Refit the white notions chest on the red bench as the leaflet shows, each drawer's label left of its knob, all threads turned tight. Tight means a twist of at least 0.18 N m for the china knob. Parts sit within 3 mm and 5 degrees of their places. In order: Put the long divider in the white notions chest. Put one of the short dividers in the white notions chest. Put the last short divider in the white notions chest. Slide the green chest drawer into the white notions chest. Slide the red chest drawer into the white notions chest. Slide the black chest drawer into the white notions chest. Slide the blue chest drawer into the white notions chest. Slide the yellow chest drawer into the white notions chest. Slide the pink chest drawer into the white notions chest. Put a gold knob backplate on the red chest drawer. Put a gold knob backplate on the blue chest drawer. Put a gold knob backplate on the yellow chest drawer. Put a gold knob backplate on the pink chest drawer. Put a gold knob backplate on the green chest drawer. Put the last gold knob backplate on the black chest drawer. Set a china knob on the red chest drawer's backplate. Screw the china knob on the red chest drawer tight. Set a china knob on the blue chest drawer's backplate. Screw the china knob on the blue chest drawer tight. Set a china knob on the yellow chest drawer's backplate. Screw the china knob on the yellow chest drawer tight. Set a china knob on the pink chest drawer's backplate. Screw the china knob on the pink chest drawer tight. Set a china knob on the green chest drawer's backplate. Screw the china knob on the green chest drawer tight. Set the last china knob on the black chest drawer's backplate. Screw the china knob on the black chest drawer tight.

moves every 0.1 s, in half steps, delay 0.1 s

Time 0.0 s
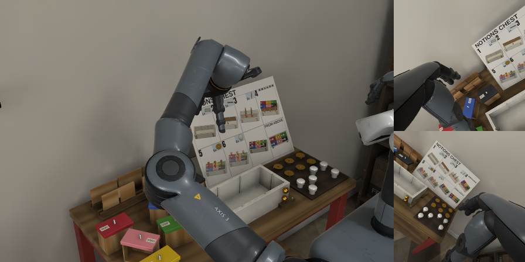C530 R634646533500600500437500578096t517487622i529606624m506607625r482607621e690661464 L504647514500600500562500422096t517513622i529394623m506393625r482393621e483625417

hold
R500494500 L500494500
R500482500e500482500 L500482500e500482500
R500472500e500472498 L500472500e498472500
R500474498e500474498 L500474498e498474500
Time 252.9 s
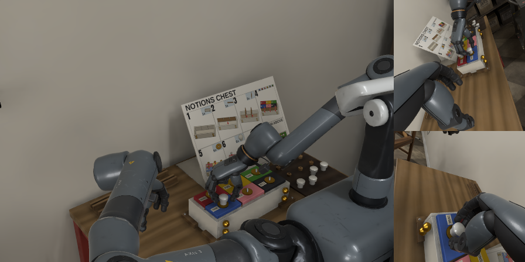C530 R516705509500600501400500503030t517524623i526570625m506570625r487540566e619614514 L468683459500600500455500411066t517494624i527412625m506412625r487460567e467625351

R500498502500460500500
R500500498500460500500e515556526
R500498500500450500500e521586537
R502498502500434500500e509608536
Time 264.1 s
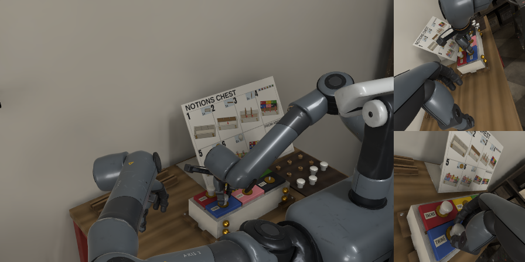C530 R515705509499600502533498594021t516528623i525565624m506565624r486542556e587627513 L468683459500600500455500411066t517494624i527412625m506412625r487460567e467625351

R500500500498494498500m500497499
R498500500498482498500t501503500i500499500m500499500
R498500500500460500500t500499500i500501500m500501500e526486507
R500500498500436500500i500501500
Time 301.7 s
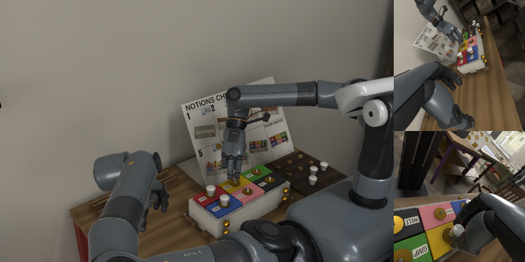C530 R528702535499600502472502404021t516526623i525562625m506563625r486543557e606634520 L468683459500600500455500411066t517494624i527412625m506412625r487460567e467625351

R502508500
R500506500
R500506500
R500508500
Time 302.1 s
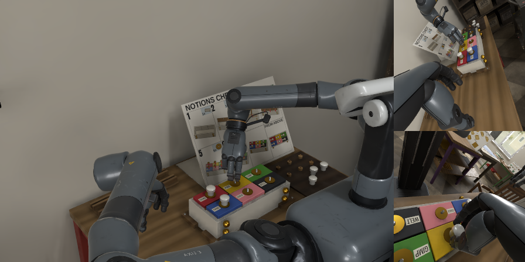C530 R528704535499600502472502404021t516526623i525562625m506563625r486543557e606635520 L468683459500600500455500411066t517494624i527412625m506412625r487460567e467625351

R500508500
R500506500e496494498
R500506500e496494498
Re498500500
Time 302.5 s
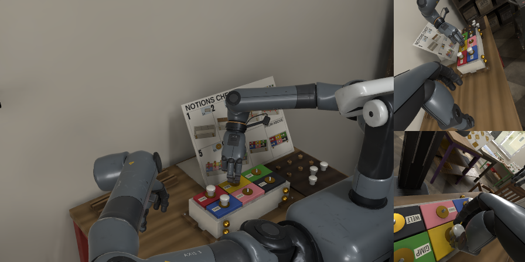C530 R528705535499600502472502404021t516526623i525562625m506563625r486543557e606635520 L468683459500600500455500411066t517494624i527412625m506412625r487460567e467625351

hold
hold
hold
Re506512502
R500500500e510522504
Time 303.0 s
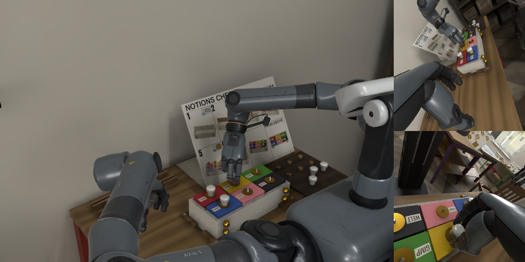C530 R528706535499600502472502404020t516526623i525562625m506563625r486543557e606635520 L468683459500600500455500411066t517494624i527412625m506412625r487460567e467625351

R500500500500502500500e512524504
R500500502500522500500
R498498502500550498500
R498500502498572498500
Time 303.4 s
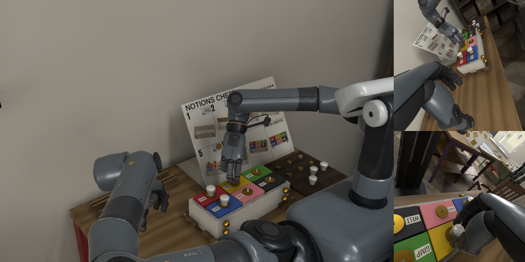C530 R528706535499600503465502406020t516526623i525562625m506563625r486543557e609639521 L468683459500600500455500411066t517494624i527412625m506412625r487460567e467625351

R498500504500588500500e572466494
R500500502500594502500
R500498502500596502500e563446482
R500500500500582502500
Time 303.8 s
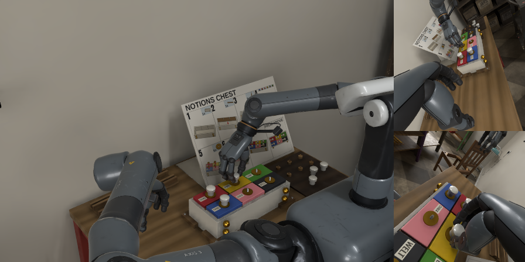C530 R528705535500600502417502444020t516526623i525562625m506563625r486543557e623632520 L469683459500600500455500411066t517494624i527412625m506412625r487460567e467625351

R500500500500566502500
R500500502500560500500e501438478
R500500502500554500500
R500500502500548502500
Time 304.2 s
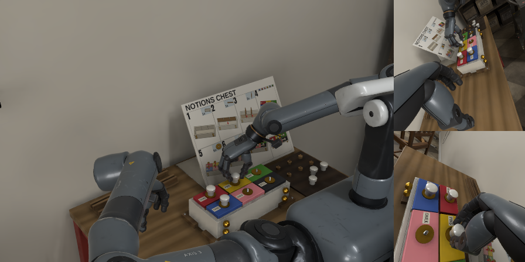C530 R527705536499600502400500495020t516526623i525562625m506563625r486543557e628620515 L469683459500600500455500411066t517494624i527412625m506412625r487460567e467625351

R500500500500544502500e490466486
R500498500500542500500
R498498500500544502500
R498498500500564502500
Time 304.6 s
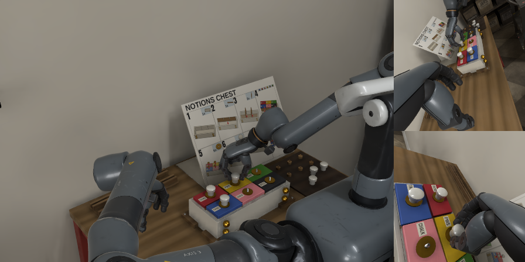C530 R527705535499600502404499528020t516526623i525562625m506563625r486543557e627613512 L468683459500600500455500411066t517494624i527412625m506412625r487460567e467625351

R496496500498584502500e494530514
R494496500498592504500
R494498498498594502500e444500506
R494498498498596500500 L498500498
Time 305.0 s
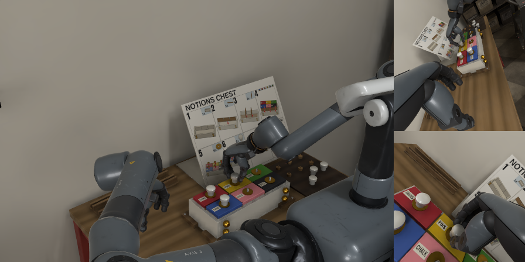C530 R527705535498600501435498576020t515526623i525562625m506563625r486543557e626620515 L469683459500600500455500411066t517494624i527412625m506412625r487460567e467625351

R494498496498596500500t503508499m500496498e414492499
R496498496498596498500
R496498496498596498500
R496500496498596498500e412506485
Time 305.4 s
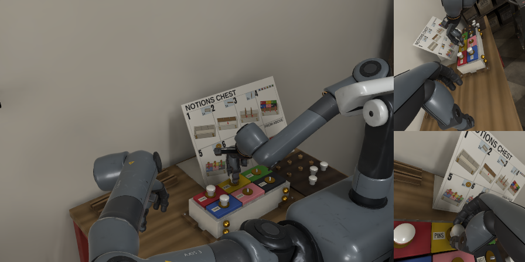C530 R526704535497600501502499600021t516526624i525562625m506563624r486543557e609619516 L468683459500600500455500411066t517494624i527412625m506412625r487460567e467625351

R494498496498592498500
R494498494498560498500
hold
R496498494498504500500
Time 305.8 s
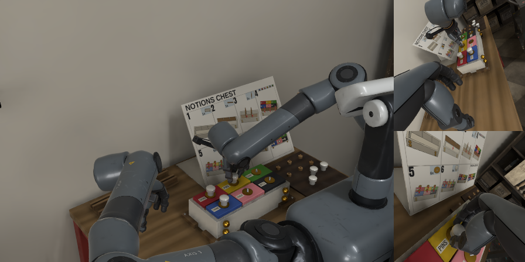C530 R525704535498600502559500580020t516527624i525563625m506564624r486543557e594621514 L468683459500600500455500411066t517494624i527412625m506412625r487460567e467625351

hold
Rt502506499i500495499m500496499
R496500496498494498500t501502500i500498500m500498500
R498500498500488498500t500499500i500501500m500501500
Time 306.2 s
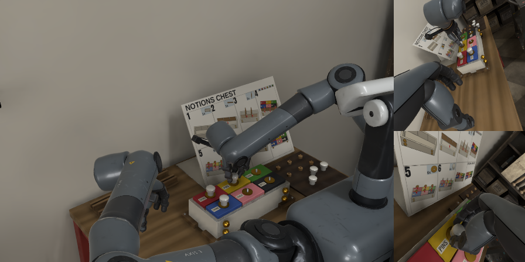C530 R525704535498600502561500579021t516527624i525563625m506564624r486543557e594621513 L468683459500600500455500411066t517494624i527412625m506412625r487460567e467625351

R500500498500466498500t500499500
R502502500498438500500t500498500i500501500m500502500
R504502502498416500500t500497500i500502500m500502500e570482510
R504500500498402500500t500496500i500503500m500503500 L502498502
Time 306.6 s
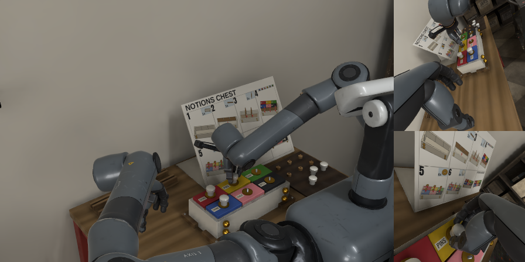C530 R525704535499600502538498592024t516525624i525565625m506566625r486543557e599620515 L468683459500600500455500411066t517494624i527412625m506412625r487460567e467625351

R504500498498396500500t500498500i500504500r500500501e594494507
R504502500500396500500t500500499m500502500r500499505
R504500500500396502500t500501500e590504499 L500500500
R504502500498396502500t500501500i500501499r500499505
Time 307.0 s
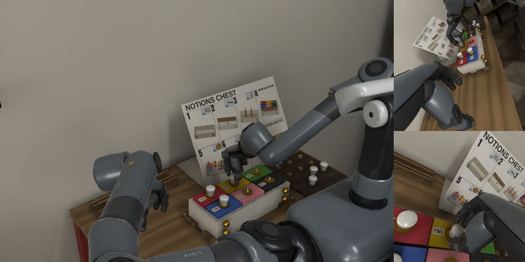C530 R526704535500600502464498593030t516523624i526569625m506569625r486543558e618619516 L468683459500600500455500411066t517494624i527412625m506412625r487460567e467625351

R502500500498404500500i500500499r500499505
R502502500498416500500r500499504e518476487
R500500502498426500500r500499503e487452480
R500498504500442500500
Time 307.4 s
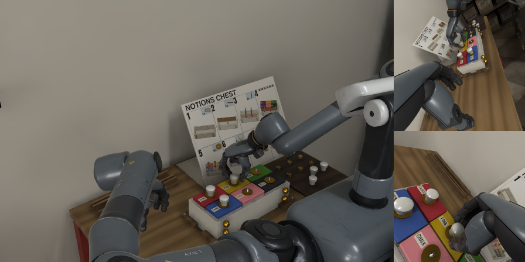C530 R527705534500600502411500546030t517523624i526569624m506569625r487541565e628617514 L469683459500600500455500411066t517494624i527412625m506412625r487460567e467625351

R500498504500456502500e482478491
R502498502500458500500
R502500500500458500500e519550523
R500500500500454500500e525572529
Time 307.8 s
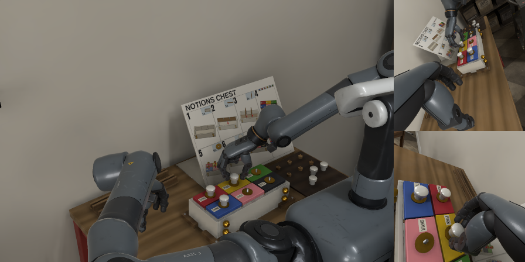C530 R527704535499600502400499509030t517523624i526569624m506569625r487540566e625612512 L468683459500600500455500411066t517494624i527412625m506412625r487460567e467625351

R502500502500442500500e515584528
R502498500500428500500
R500498500500416500500
R498500500500406500500e439552518
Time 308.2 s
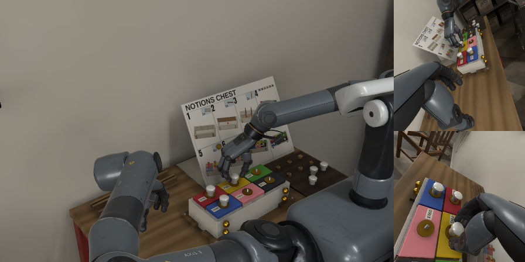C530 R528705536500600502406501467030t517523624i526570624m506569625r487540566e628629518 L469683459500600500455500411066t517494624i527412625m506412625r487460567e467625351

R500502500500398500500
R498500500500394500500e406536505
R500500500500414498500
R500500500502456498500
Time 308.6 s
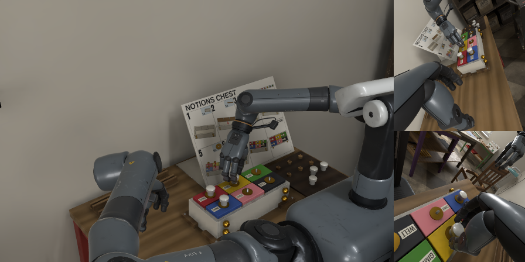C530 R528705535499600502454501411030t517523624i526570624m506569625r487540566e613639521 L468683459500600500455500411066t517494624i527412625m506412625r487460567e467625351

hold
hold
hold
hold
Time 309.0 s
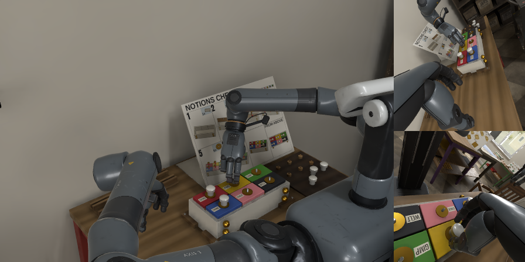C530 R528705535500600502472502404030t517523624i526570624m506569625r487540566e607640521 L468683459500600500455500411066t517494624i527412625m506412625r487460567e467625351

Rt500503500i500499500m500497500
Rt500506500i500496500m500494500
hold
R500500500t500505500i500496500m500499500
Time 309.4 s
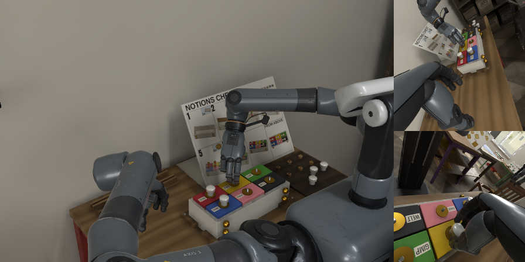C530 R528705535500600502471502404025t517526624i525568624m506567625r487540566e607640521 L468683459500600500455500411066t517494624i527412625m506412625r487460567e467625351

Rt500501499i500501500m500498499
Rt501505498i500499499m500496498
R500500500500502500500t501508498i500497499m500495498r500500497
R500500500500524500500
R498500498500552500500r500500497e548484502
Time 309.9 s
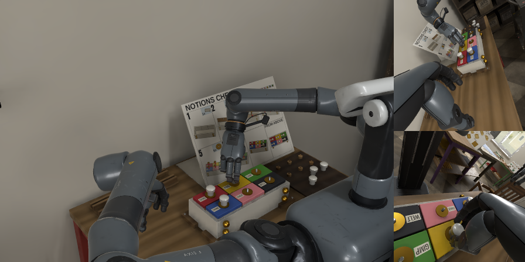C530 R528705535500600502471502404022t517528623i525567624m506566625r487541566e607640521 L468683459500600500455500411066t517494624i527412625m506412625r487460567e467625351

R500500498500574500500r500500497
R500500498500588500500r500500497e576466494
R500502500500594500500r500500497
R500502500500596502500r500500497e561446482
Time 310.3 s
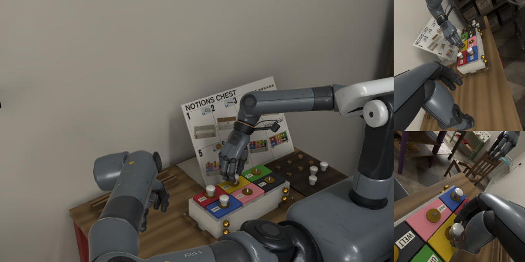C530 R527705535501600503427502431022t516528623i525566624m506565625r487541561e620635520 L469683459500600500455500411066t517494624i527412625m506412625r487460567e467625351

R500500500500582502500
R500500500500566502500m500496499r500501498
R498502502500560500500
R498502502500558500500
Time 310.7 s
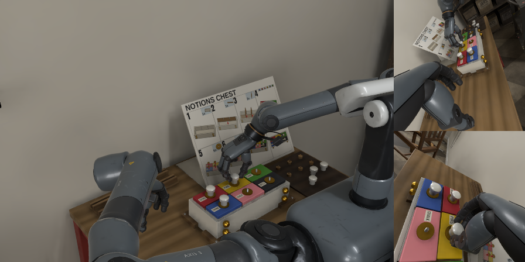C530 R527705535500600502401500486021t516528623i525566624m506565624r487541558e629624516 L468683459500600500455500411066t517494624i527412625m506412625r487460567e467625351

R498502500500554500500r500501499e504480492
R498500498500552502500
R498502500500556502500
R498502500500570500500
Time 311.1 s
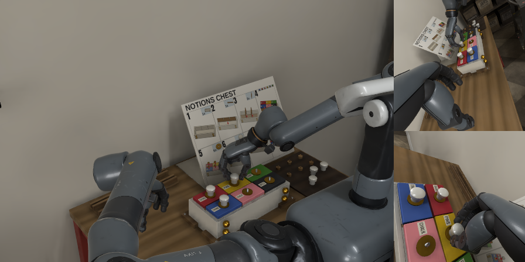C530 R527705535500600502404500527021t516528623i525566624m506565625r487542557e630619514 L468683459500600500455500411066t517494624i527412625m506412625r487460567e467625351

R498500500500586500500
R494500502502594500500e458514513 L498500498
R494500502502596500500
R496500502500598500500e422498506
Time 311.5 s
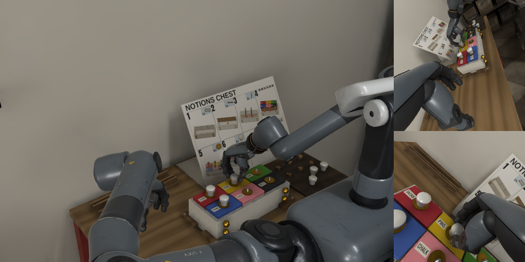C530 R527705535500600501436499577021t516528623i525566624m506565625r486542557e627624517 L469683459500600500455500411066t517494624i527412625m506412625r487460567e467625351

R498502502500598500500
R498500502502596498500e410500497
R498500502500598498500
R500500502500598498500 L500502502
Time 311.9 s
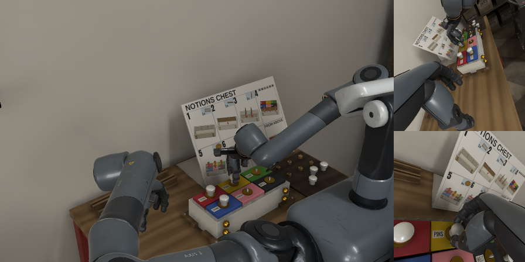C530 R526704535498600501503499600021t516528623i525566624m506565625r486542557e610624517 L468683459500600500455500411066t517494624i527412625m506412625r487460567e467625351

R500502502500594498500e424520490
R500502500500562498500t503508499
hold
R500500500498504498500
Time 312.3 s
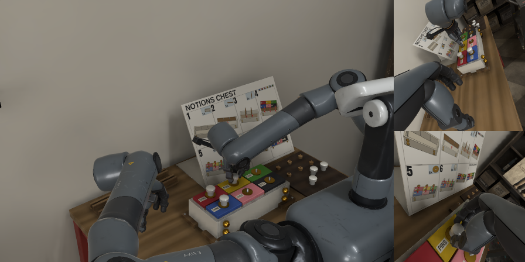C530 R526704535498600502561499579021t516528624i525566624m506565625r486542557e596627516 L468683459500600500455500411066t517494624i527412625m506412625r487460567e467625351

hold
Rt502506498m500497499
R500502502500496498500t500502500i500499500m500499500
R502502500500486500500t500499500i500501500m500501500
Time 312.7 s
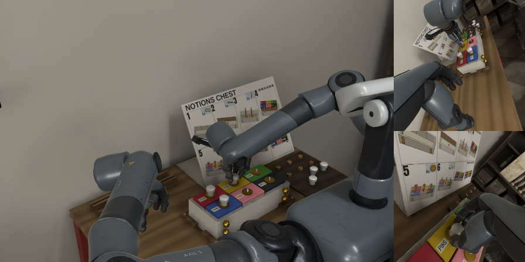C530 R526704535499600502562499578021t517528624i525566624m506565625r486542557e595627516 L468683459500600500455500411066t517494624i527412625m506412625r487460567e467625351

R502500500500462500500t500499500
R500502502500438500500t500498500i500502500m500502500e544484505
R500500500500418500500t500498500i500503500m500503500
R502500498500402500500t500498500m500503500
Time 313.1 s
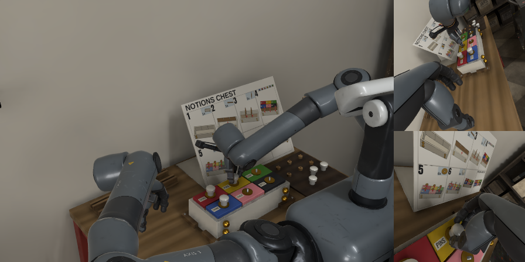C530 R526705535499600502538499592025t517526624i525567624m506566625r486542557e601625517 L468683459500600500455500411066t517494624i527412625m506412625r487460567e467625351

R502500498500396500500i500499500e594496507
R502500500498394500500i500499500r500499504
R502500500498394500500m500501500r500498506e588498495
R502500500500396502500r500498506
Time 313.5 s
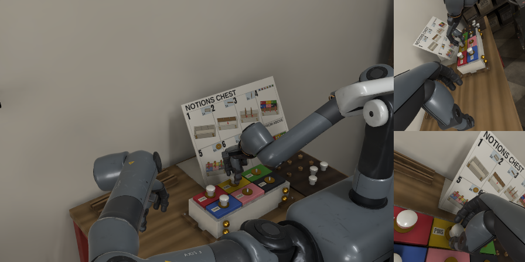C530 R526705535500600502463499593029t516524624i525569624m506569625r487542558e620624518 L468683459500600500455500411066t517494624i527412625m506412625r487460567e467625351

R500498500500406502500r500499505e552490488
R502500500498416500500i500501501r500500504e520472485
R500500500498424500500 L498498498
R498498502500438502500i500501500e482462487
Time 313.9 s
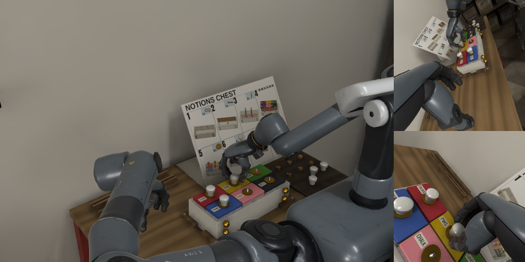C530 R527705535501600502411500546029t516524624i526569625m506570625r487540565e630621515 L469683459500600500455500411066t517494624i527412625m506412625r487460567e467625351

R500498504500448502500
R502498504500452500500e498514508 L502500502
R500500498500450500500e511554520 L502500502
R502500500500438500500e511580526
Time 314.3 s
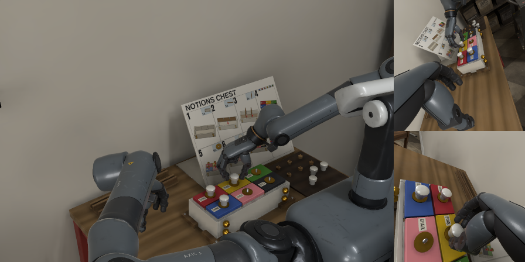C530 R527705535499600502400499505030t516524624i526570625m506570625r487540566e628618514 L468683459500600500455500411066t517494624i527412625m506412625r487460567e467625351

R502498500500428498500e497588526
R502498500500420500500
R500500500500408500500
R500500500500398500500
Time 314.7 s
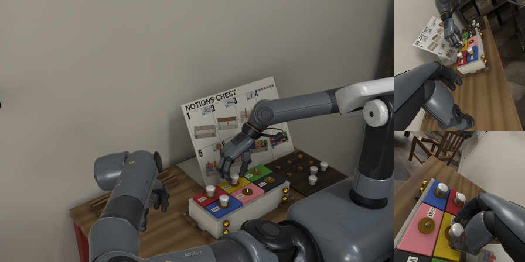C530 R527705535500600502411501455030t516524624i526570625m506570625r487540566e627634519 L469683459500600500455500411066t517494624i527412625m506412625r487460567e467625351

R500502500500394498500e402534507
R500502500500406498500
R500500500500446498500
hold
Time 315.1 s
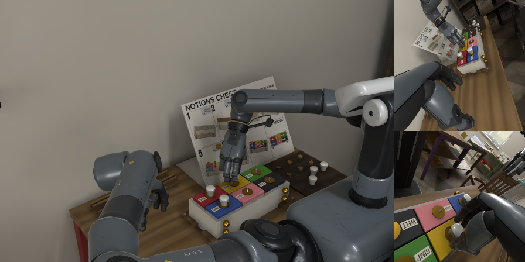C530 R527705535499600501465501406030t516524624i526570625m506570625r487540566e610643521 L468683459500600500455500411066t517494624i527412625m506412625r487460567e467625351

hold
R502500500
hold
hold
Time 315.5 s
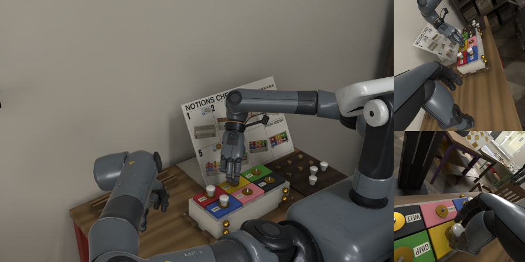C530 R528705535500600502472502404030t516524624i526570625m506570625r487540566e607643521 L469683459500600500455500411066t517494624i527412625m506412625r487460567e467625351

R498500500
hold
hold
Rt500506500i500496500m500495500
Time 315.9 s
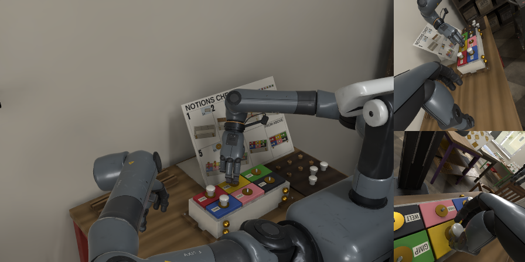C530 R527705535500600502472502404030t516524624i526570625m506570625r487540566e607643521 L468683459500600500455500411066t517494624i527412625m506412625r487460567e467625351

Rt500507500i500495500m500494500
Ri500495500m500494500
R500500500t500501500i500499500m500494500
Rt501505499i500498500m500498499
Rt501509497i500496499m500497498r500500498
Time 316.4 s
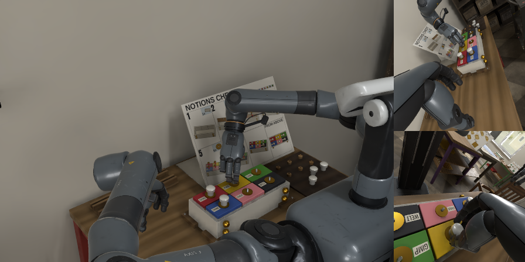C530 R527705535500600502472502404022t516527624i525567625m506564626r487540566e607643521 L468683459500600500455500411066t517494624i527412625m506412625r487460567e467625351

R500500500500508500500i500497499m500498498r500500497
R502500500500532500500t501507498
R504500500500560500500r500500497e562482502
R504500498500580500500t501507499r500500497
